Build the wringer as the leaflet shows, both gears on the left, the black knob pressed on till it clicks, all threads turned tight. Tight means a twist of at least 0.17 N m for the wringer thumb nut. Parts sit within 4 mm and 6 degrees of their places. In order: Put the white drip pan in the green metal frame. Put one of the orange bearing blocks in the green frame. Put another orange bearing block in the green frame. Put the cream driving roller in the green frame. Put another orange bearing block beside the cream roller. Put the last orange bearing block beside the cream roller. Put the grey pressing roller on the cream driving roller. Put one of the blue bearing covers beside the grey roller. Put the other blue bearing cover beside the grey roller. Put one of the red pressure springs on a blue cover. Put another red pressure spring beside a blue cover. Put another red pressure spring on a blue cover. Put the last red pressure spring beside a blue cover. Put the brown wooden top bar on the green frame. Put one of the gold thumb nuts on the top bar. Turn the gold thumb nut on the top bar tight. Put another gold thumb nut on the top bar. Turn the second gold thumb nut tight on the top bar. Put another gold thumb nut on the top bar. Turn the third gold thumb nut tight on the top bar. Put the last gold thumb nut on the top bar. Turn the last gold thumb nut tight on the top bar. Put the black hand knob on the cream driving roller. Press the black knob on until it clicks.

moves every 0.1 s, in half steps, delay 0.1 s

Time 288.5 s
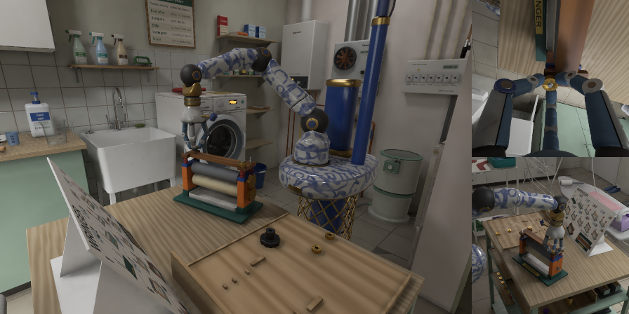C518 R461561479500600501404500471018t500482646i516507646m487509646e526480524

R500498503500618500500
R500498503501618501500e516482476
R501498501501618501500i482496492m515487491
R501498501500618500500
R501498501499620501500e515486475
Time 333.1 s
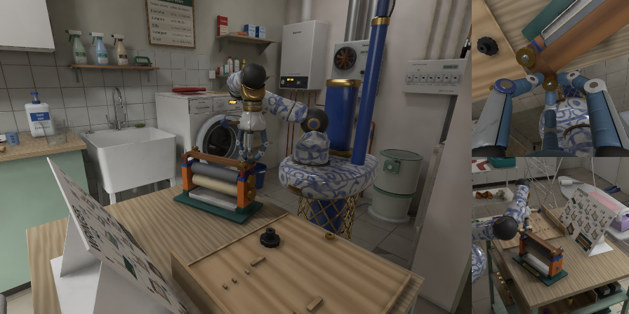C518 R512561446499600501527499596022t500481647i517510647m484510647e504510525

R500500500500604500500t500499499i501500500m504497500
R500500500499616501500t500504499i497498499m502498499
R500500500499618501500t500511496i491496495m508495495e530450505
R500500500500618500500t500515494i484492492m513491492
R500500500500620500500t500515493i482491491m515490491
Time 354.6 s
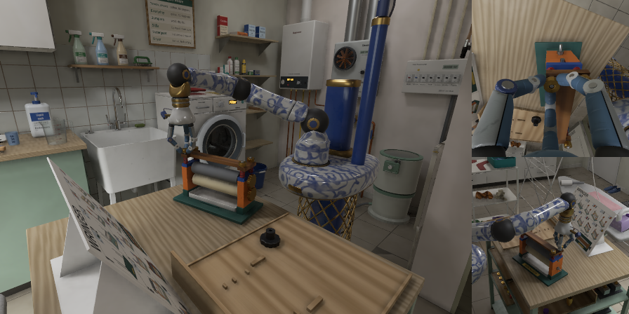C518 R454560467502600501589498545018t500484646i516510646m485509646e504512528

R504498501501544507500i485489491m516493491
R504498501501576504500t500511495i484490491
R503500500501602501500i483492491e508484500
R500500500500616500500i483495491m514491492
R500498500500620500500
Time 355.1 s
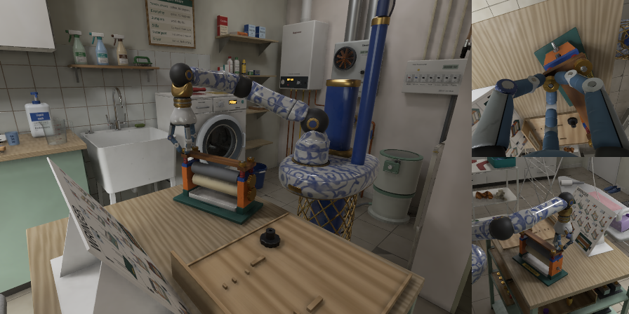C518 R454560468499600502596502473018t500483646i517506646m487510645e506508528

R501498499500620500500t500512494i482496491m513490492e510478493
R501498499499618501500
R500498500499618501500e509480495
R500498500500620500500
R499498499500620500500
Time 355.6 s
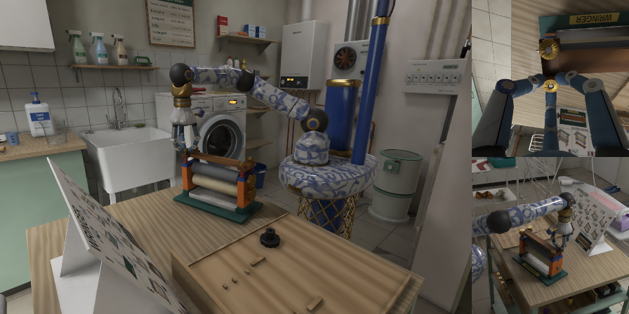C518 R454560468499600502519502402018t500483646i516507645m486509646e509501526

R499498499499620501500i482496491m513489492e510478490
R499498499499618501500
R499498499499618501500
R499500499499620501500e512478489
R497500500499620501500
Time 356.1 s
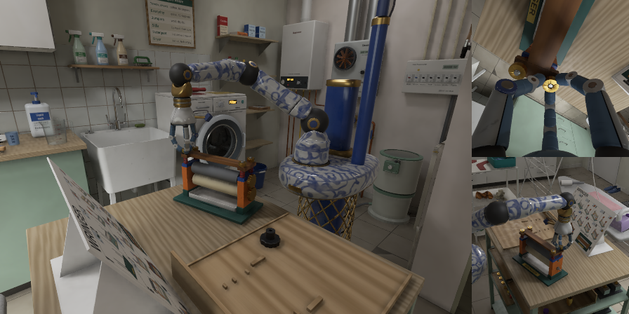C518 R454560468500600502421501439018t500483646i515508645m485507646e512495523

R497498500500618500500
R499498501500618500500e513478485
R499498501499620501500i485494492m515493492
R497498503499620501500e516478485
R499498501501620501500
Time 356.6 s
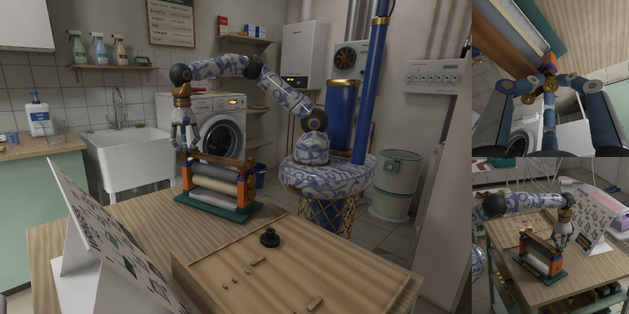C518 R454560468500600501410500544018t500483646i514509645m484507646e516489519

R499498501501618501500e515480480
R500498503500618503500
R500498503499618501500
R500498503500620500500e515482478
R500498503500620500500
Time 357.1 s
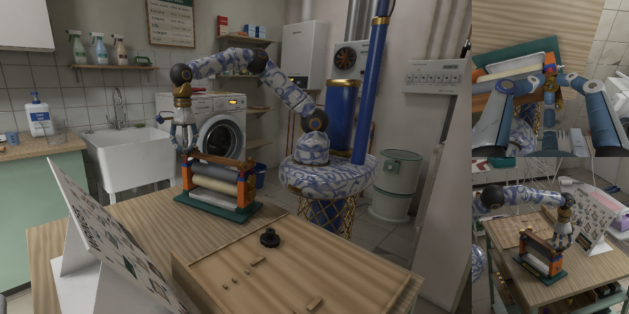C518 R454560468500600501498499600018t500483646i515509645m484507646e520483513

R501498501501620501500e513486479
R501498501501612501500t500513494i486493493m516493492
R501498501500572500500
R501498501500530500500
hold
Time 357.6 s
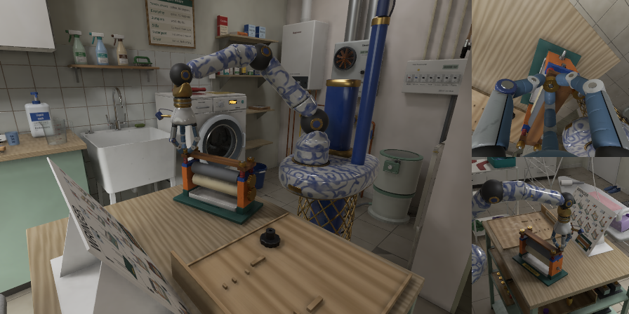C518 R454560468499600501569500572018t500483646i515509646m485508646e522481509

hold
R501498501500496500500t500510495i488495494m512494494
R501496501500492500500t500503498i496498498m504498498
R503496503500482500500t500499500i501500500m499500500
R501496501501468501500t500499500i501501500m499501500
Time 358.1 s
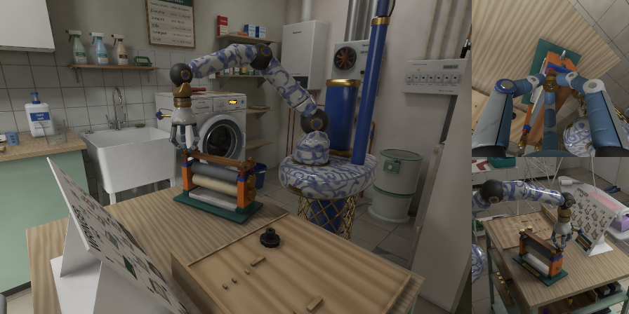C518 R454560468499600501564500577021t500481646i516509646m484508646e523481509

R501496501501434501500t500499500i502501500m499502500
R500498503501402499500t500498500i502501500m499502500
R499500501501386499500t500495500i505502500m496503500
R499502501500384500500t500494499m496503500e484518524
R500500500499382499500t500496500i503502501
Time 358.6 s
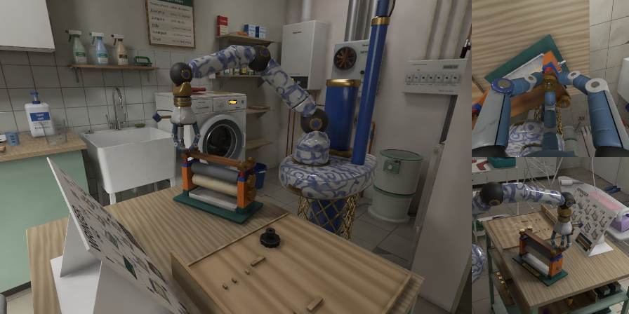C518 R454560468499600501484499599030t500476646i520511646m480511646e521483513

R499500501500384497500m498502500
R499500499501384499500e484518521
R500500497500384500500
R500500500500386500500e485522522
R500500500500386500500
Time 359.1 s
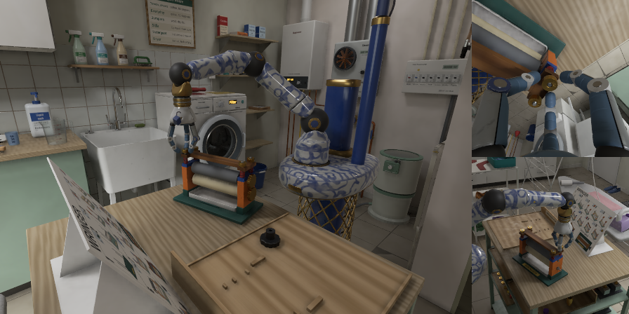C518 R454560468499600501403499522034t500475647i522512647m478513646e516488519

R500500500501384499500
R499500499501382499500e483526517
R499500499500382500500
R500500500499384499500
R501500499501384499500e484526512
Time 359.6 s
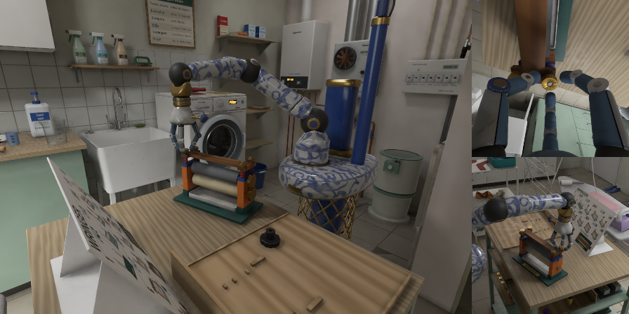C518 R454560468500600501427500431034t500475647i522512647m478513646e513494523

R500500500501384499500
R500502500500384500500
R501500499500384500500e488524511
R501500499500384500500
R500500500501384499500e488528511
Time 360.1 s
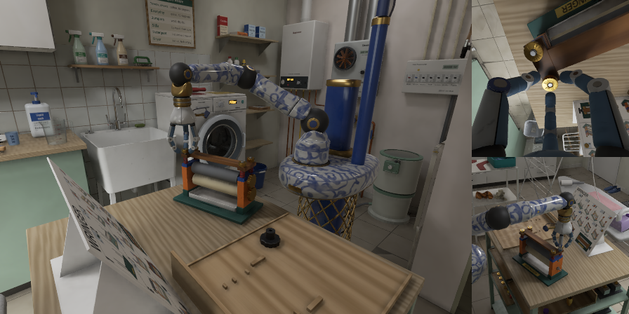C518 R454560468499600501526501404034t500475647i522512647m478513646e509501526

R501500499501384499500
R501500499500384500500
R503500500500384500500e491522508
R501500501500384500500
R500500500500384500500e491520505
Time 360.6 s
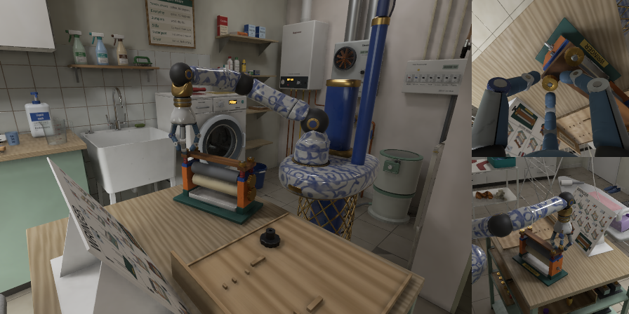C518 R454560468499600502598501478034t500475647i522512647m478513646e507507528

R500500500500384500500e491522505
R501500501500384500500
R501500501500392500500e493518504
R501498501500432500500
hold
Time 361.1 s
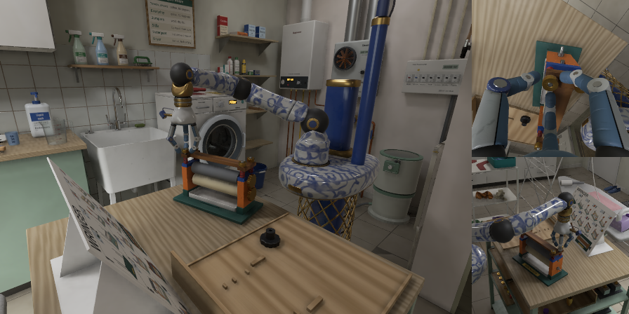C518 R454560468499600501575500566034t500475647i521512647m478513646e505512530

R500500500
hold
Rt500503500i497498500m502499500
Rt500505500i495497500m504498500
R501498499500502500500t500505500
R501498499500506500500t500505500i495497500m504498500
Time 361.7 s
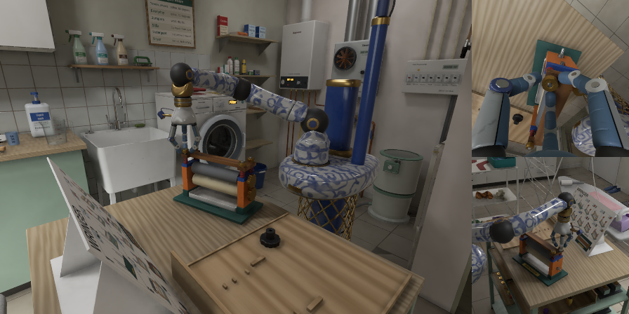C518 R455560468499600501575500566026t500479647i518510647m481511646e505512530

R500500500500512500500t500505500i495497500m504498500
R500500500500528500500t500501500i499500500m504497500
R500500500500548500500m504497500e500496497
R501500499500578500500t500499499m504497500
R499500499500604500500t500505498i493496497m503498498e506484494
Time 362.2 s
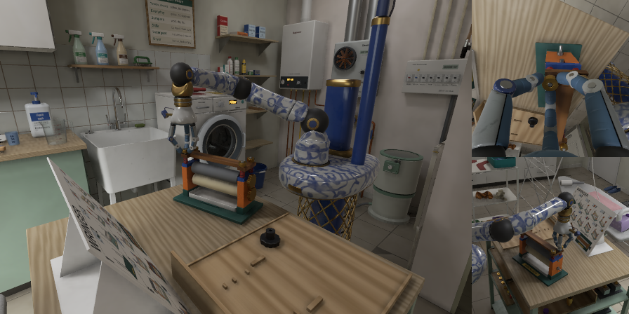C518 R455560468499600501594501534022t500480647i517510647m485509647e505510529

R499500499500616500500t500510496i487493494m509494494
R497500500500620500500t500515494i482490490m514491490e507480493
R500500500500618500500i481490490m515490491
R500498500500618500500i482489490e509480495
R500498500501618501500
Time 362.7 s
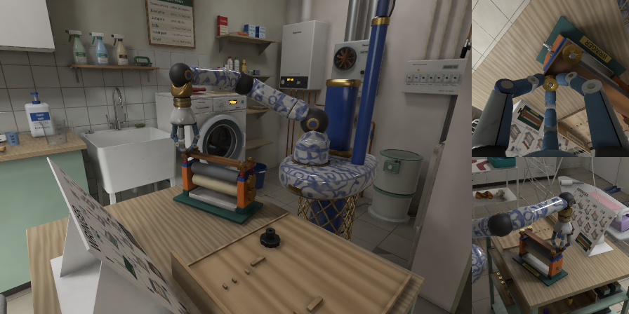C518 R454560468499600502573502432018t500482646i515509647m486508646e508504527

R500498500500618500500m515492492e510478490
R500498500500618500500
R499498501500620500500e511478492
R500498500499620501500
R500498500499618501500e511476492
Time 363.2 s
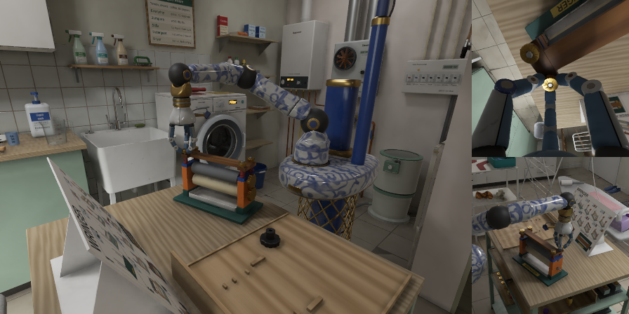C518 R454560468500600502472501404018t500482646i515509647m486508646e511498525

R500498500500618500500
R500498500500618500500e513478488
R501498501501620501500
R501498501500620500500
R500498500499618501500t500514494m515493492e514478486
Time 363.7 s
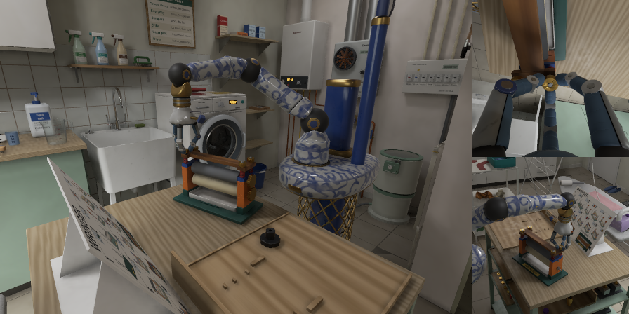C518 R454560468500600501402501481018t500482646i515509647m486508646e514491521

R500498500500620503500
R500498500501618501500e514480483
R500498500500618500500
R500498500499618501500
R500498500500620503500e516480479
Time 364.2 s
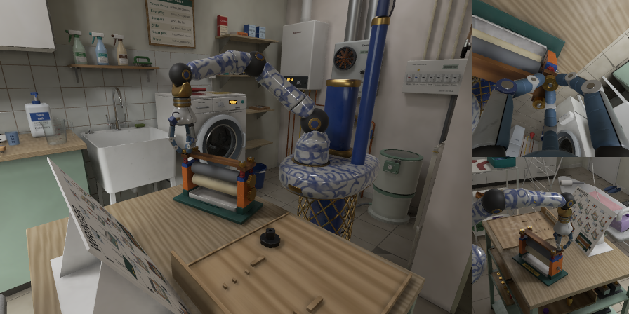C518 R454560468500600501439499579018t500482647i515509647m486508646e519485516

R500498500501620501500
R500498500500620500500
R500498500499618501500e513484479
R500498500499614501500m516493491
R500498500500594500500
